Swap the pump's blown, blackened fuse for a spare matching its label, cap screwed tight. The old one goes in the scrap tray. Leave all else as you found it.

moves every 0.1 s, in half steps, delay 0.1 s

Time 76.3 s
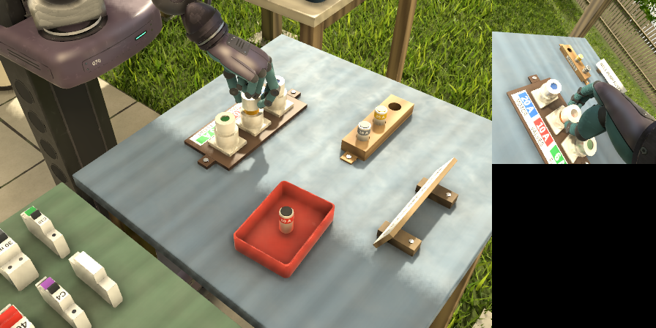C545 R496646440500600500597500477026t514526624i524567625m506567624r490543556l478541551e418523457

Rm500491497
R497502500500502500500i498486496
R496504502500510500500
R497504503501520501500
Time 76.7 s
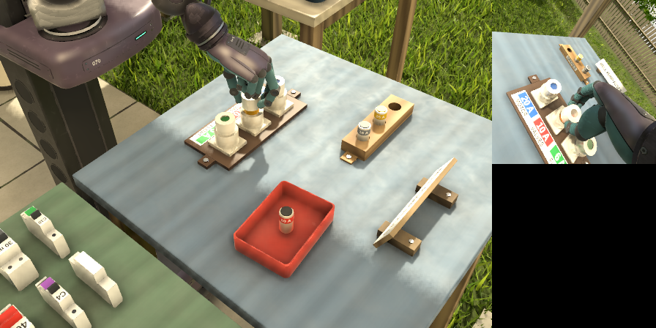C545 R496646440500600500597500476026t514526624i524567625m506567624r490543556l478541551e419523457

R497504503500526503500
R497502500500530500500
R497502500500530500500
R497502500500532500500
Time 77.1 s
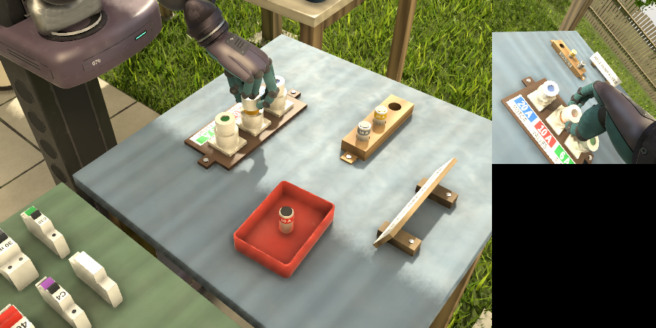C545 R496646440500600500591500459026t512526624i524567625m506567624r490543556l478541551e427521472

R497502500499534501500t507524492
R497502500499536501500
R497502500499536501500
R499502501500536500500
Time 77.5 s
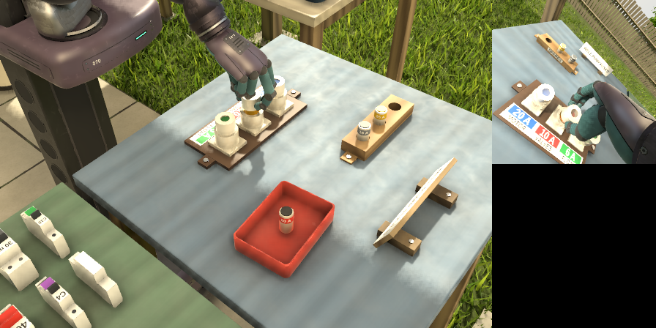C545 R496646440500600500583500444026t513526624i524567625m506567624r490543556l478541551e432521482

R499502501500536500500
R499502501500534500500
R499502501501540501500
R499504501500560503500
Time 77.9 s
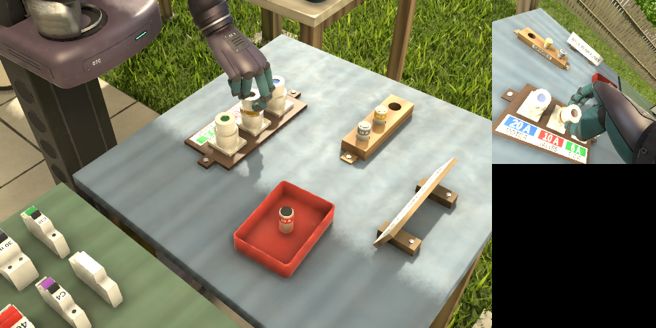C545 R496646440500600500569500427026t514526624i524567625m506567625r490543556l478541551e438523495

R499502501499582501500
R499502501499600501500
R499502501499616499500
R499502501500626500500
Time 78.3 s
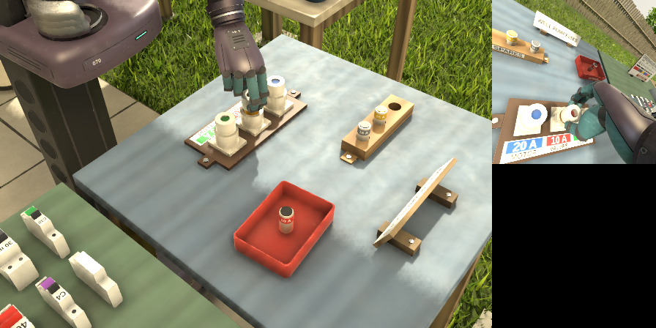C545 R496646440500600501526501404026t514526624i524567625m506567625r490543556l478541551e446530512

R499502501499632501500e559520453
R499502501500634500500e559510408
R499502501500632500500e556508373
R499502501501628501500t507524493i498485496e548510349
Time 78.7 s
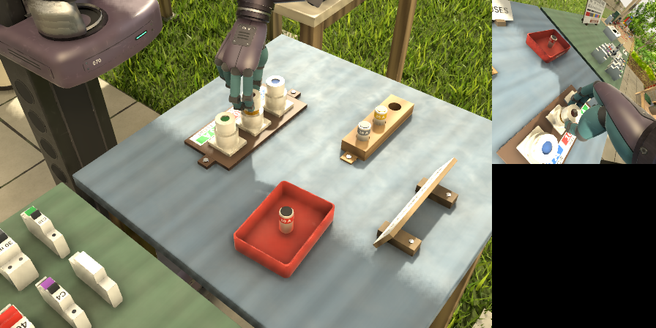C545 R496646441501600499442500419026t514526624i524568625m506567625r490543556l478541551e457535503

R499502501501622501500e536512330
R497502500503620500500e518518316
R497504500503618500500e498526306
R497504500503618500500e478536301
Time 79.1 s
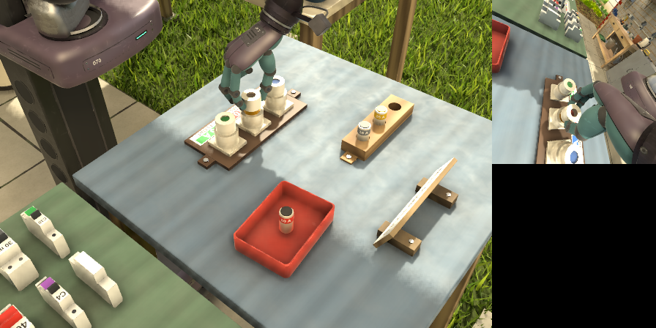C545 R496646441500600499405500469026t515526624i524568625m506567625r490543556l478541551e461536481

R497504500501618499500e457548301
R499504499503620497500e435558303
R497504497503624497500e415566312
R496504499503628497500e394572325
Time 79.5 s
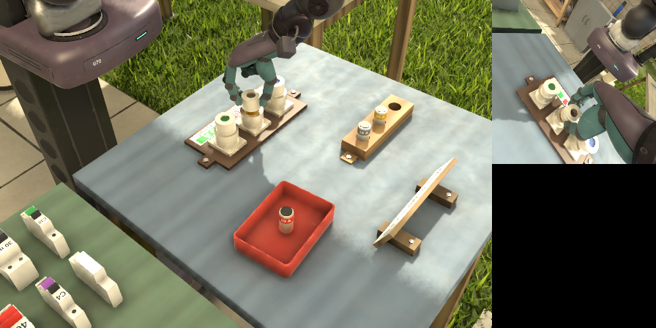C545 R496647441500600499412501547026t516526624i524567625m506567624r490543556l478541551e451545440

R496502499503632497500e378572349
R496502499503634497500e365564378
R496502499503636497500e360550408
R496502499501636499500e360532437
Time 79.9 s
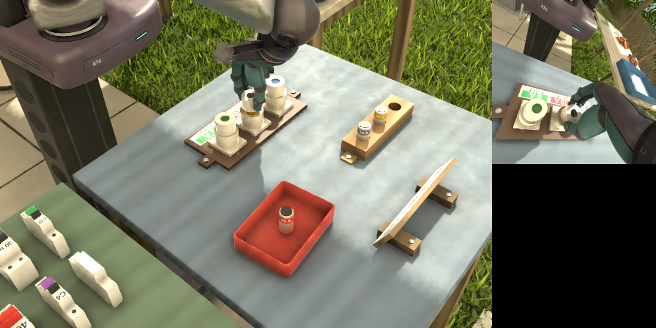C545 R497647441500600498462501593026t515525624i524567625m506566624r490543556l478541551e435554422

R496504499501636499500e359522456
R494504500501636499500e361518471
R494502500503624497500e376514485
R494502500503604497500t505524493e401508496
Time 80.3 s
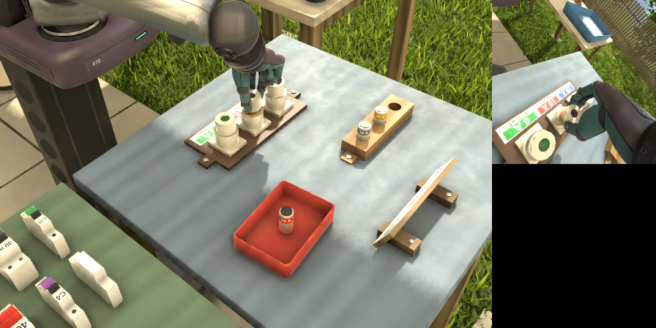C545 R497647440499600499542502591026t515525624i524567625m506567624r490543556l478541551e412558413

R496502502503574497500t503512498i499493499m500496499e434504502
R496502502501542499500t500499500i500501500m500499500e462506500
Rt501498500i500502500m500502500
Rt501496500i500504500m500504500
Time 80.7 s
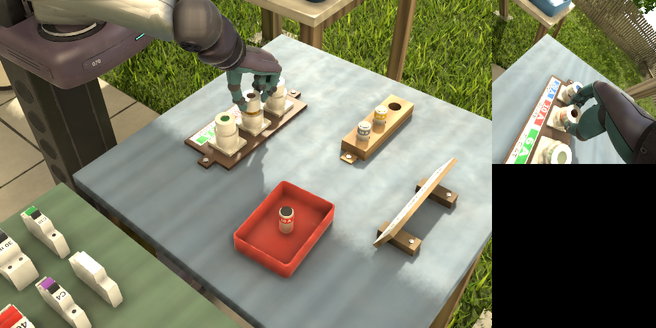C545 R496647441500600500575500566029t513523624i524568625m506568625r490543556l478541551e398559413

Rt502494500i500507500m500507500r500498502l500499502
Rm500508500r500499504l501497503
Rt501497500m500504501r500497505l500498505
Rr500499506
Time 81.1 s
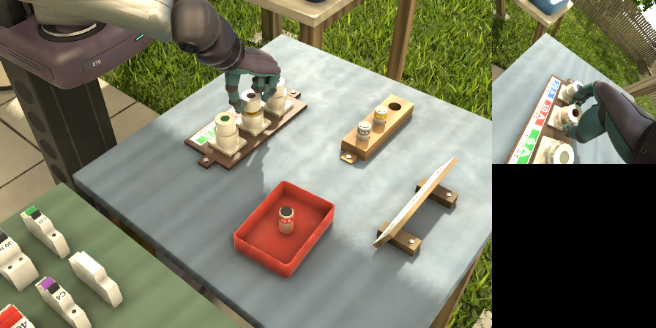C545 R496647441500600500575500566041t515518624i524575625m506575625r490541559l479539553e398559413

R499498501499488499500i499500500r500500504e499528483
R499498501499466499500t500501500m500499500r500501504l501500502e504562466
R499498501500432500500r500500502
R500498500500402500500r500500502l501500502
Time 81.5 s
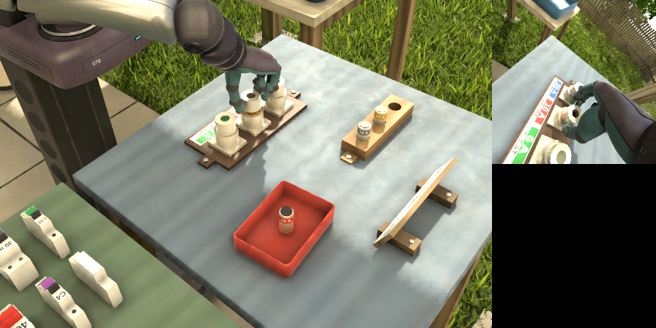C545 R496647441500600500567500574041t515518624i523575625m506575626r490541564l479539557e398563411

R500498500500380500500l500500502
R499498501500370500500r500500501
R499496501501366501500
R500496503501366501500
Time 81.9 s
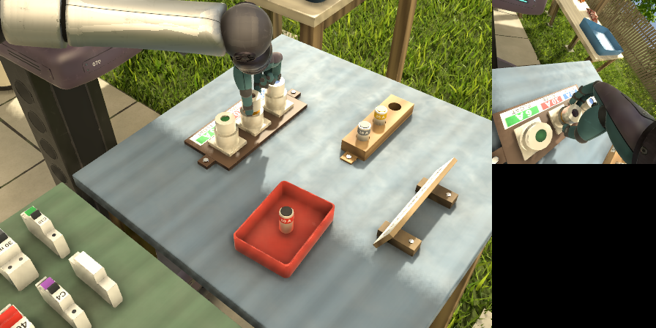C545 R496647440501600500502500600041t515519624i523575625m506575625r490541566l479539559e410578404

R500496503500366503500
R500498503499368501500
R499498501499368501500e603466545
R499498501499366501500e591420564
